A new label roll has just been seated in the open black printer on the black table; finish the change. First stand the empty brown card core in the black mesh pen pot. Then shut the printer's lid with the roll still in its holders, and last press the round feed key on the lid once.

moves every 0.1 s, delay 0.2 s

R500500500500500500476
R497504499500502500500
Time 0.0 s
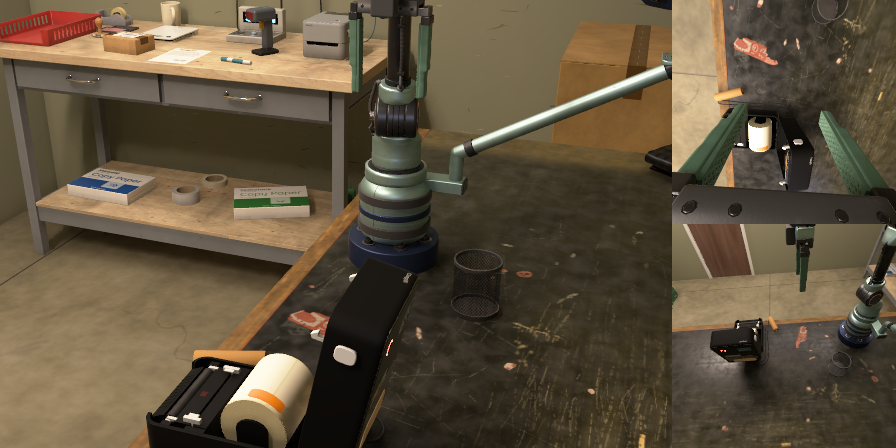C525 R518574524500600500594500465080

R493511498499505500500
R486522497499511500500
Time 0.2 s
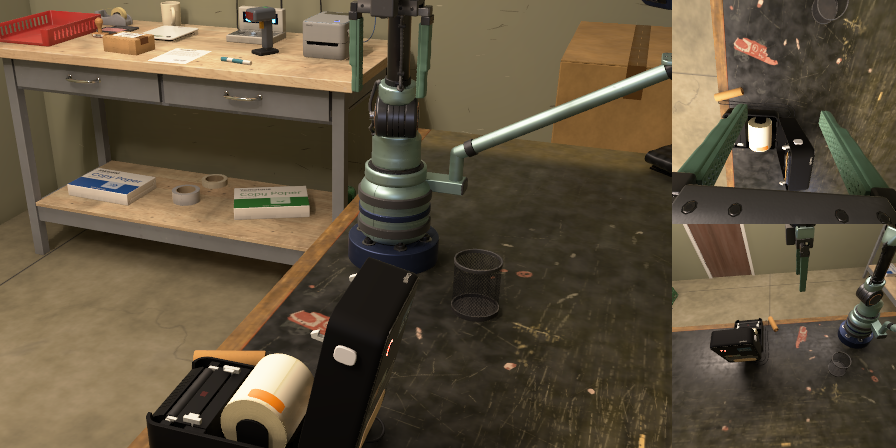C525 R518574524500600500594500465068

R478533495498517500500
R471542493498521500500
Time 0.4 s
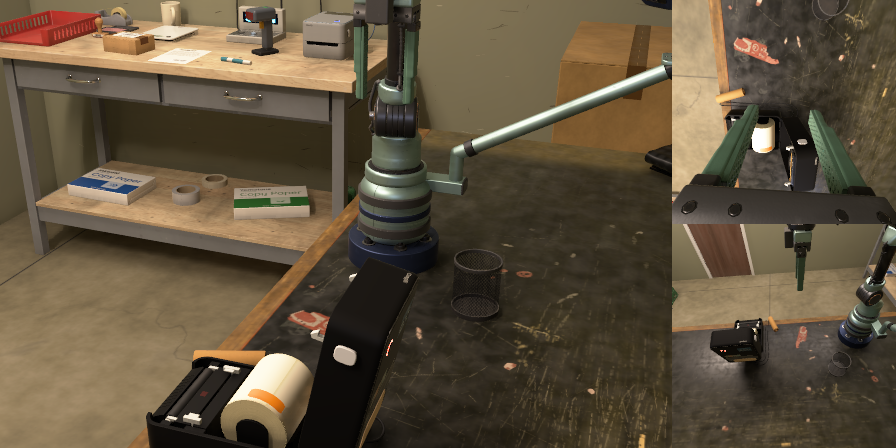C525 R516577524500600499592500460056

R468548492497523500500
R466550492497524500500
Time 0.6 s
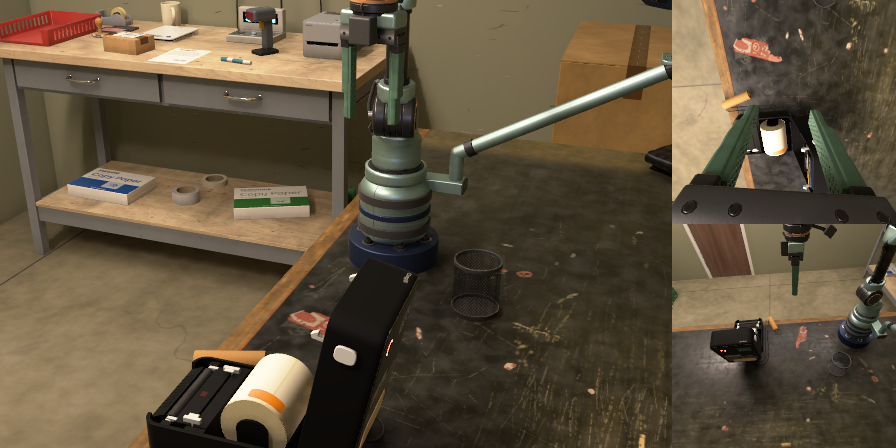C525 R511585522499600498585499447056

R466550492497524500500
R465551492497523500500
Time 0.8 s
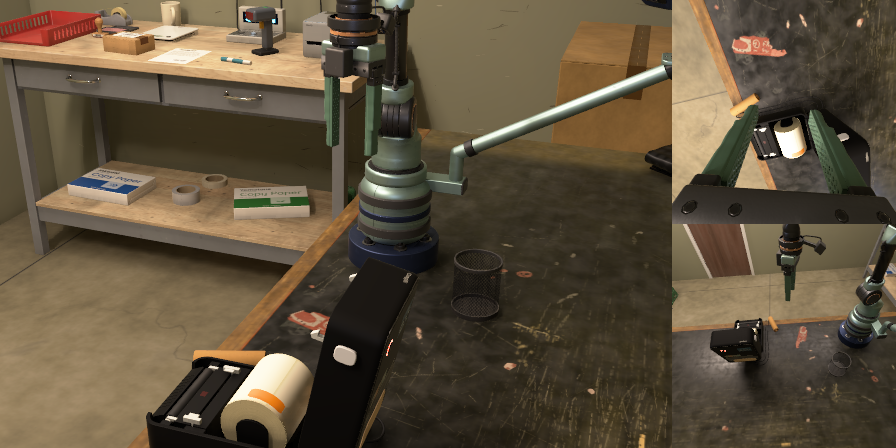C525 R504596521499600496575498434056

R465551492497523500500
R466551492496522500500
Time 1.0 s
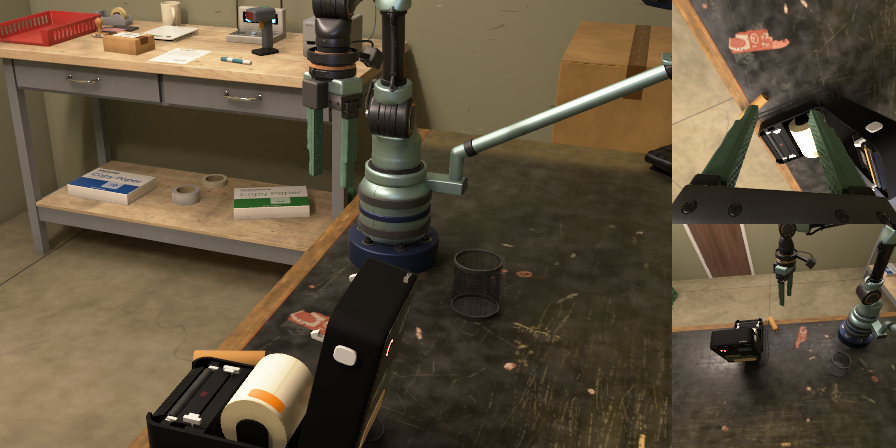C525 R497607519498600495562497421056

R466551492496522500500
R466551492497521500500
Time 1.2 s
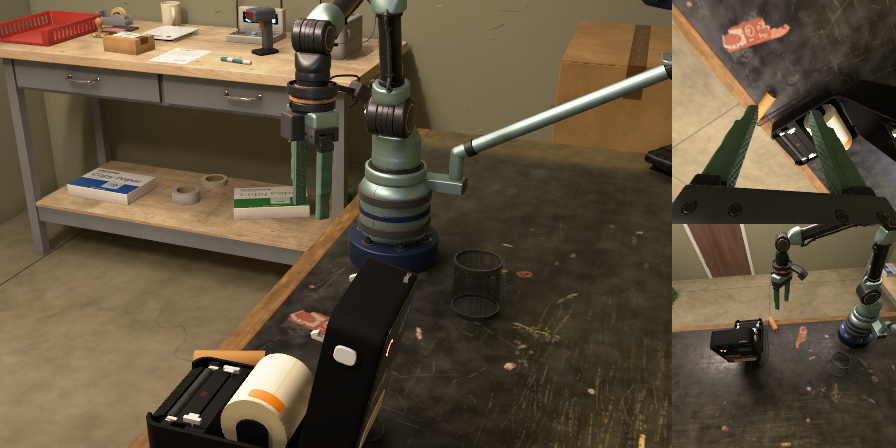C525 R489618517497600493548495412056

R467552492497520500500
R469551493496519500500
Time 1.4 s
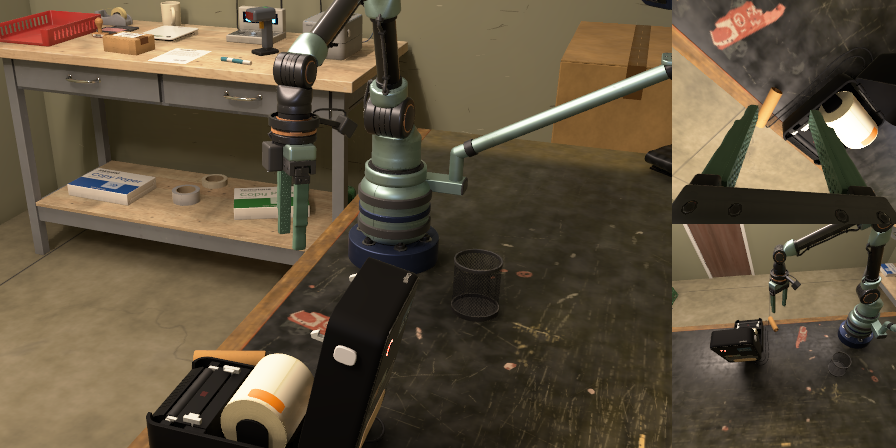C525 R482629515496600491533493406056

R472549494496517501500
R479544495497512500500
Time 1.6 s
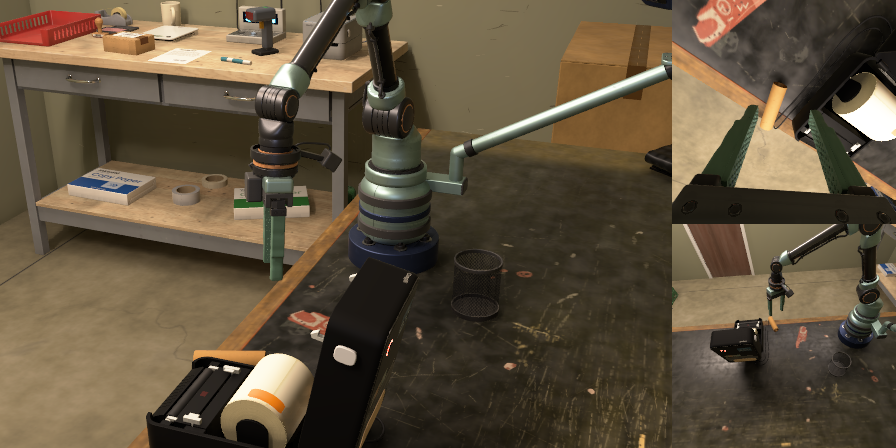C525 R475640514494599490519491402056

R488537497499506500500
R495528498499503500500
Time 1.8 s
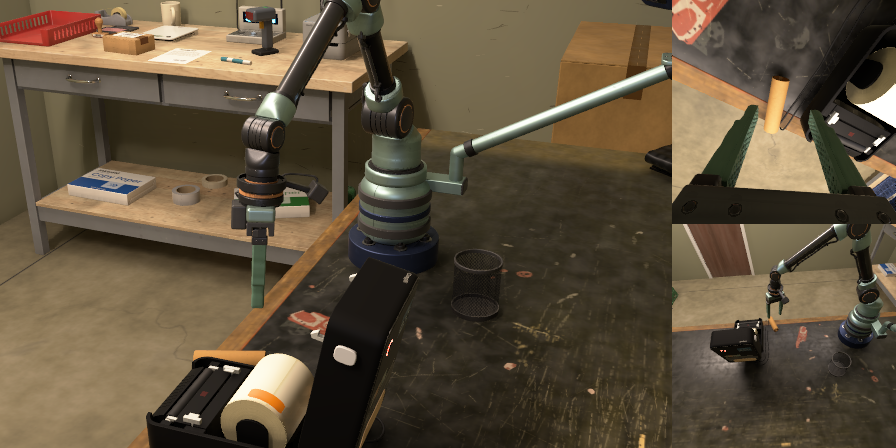C525 R470650513493599489507489401056

R499519499
R500510500
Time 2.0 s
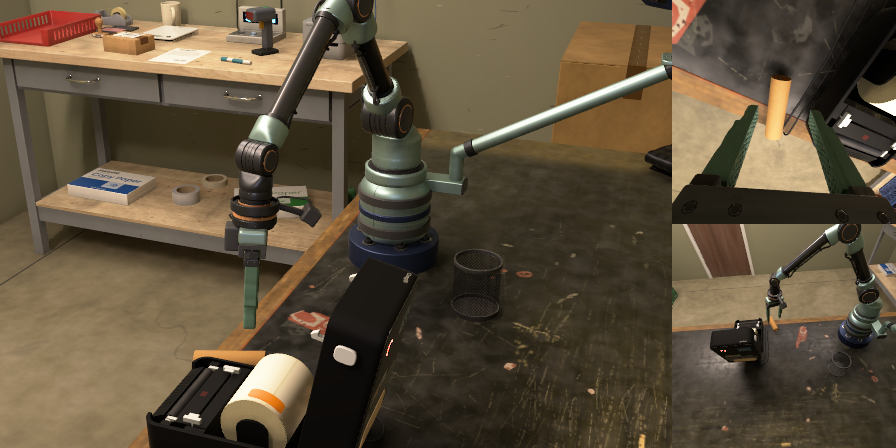C525 R468658512493599489504489401056

R500504500
hold
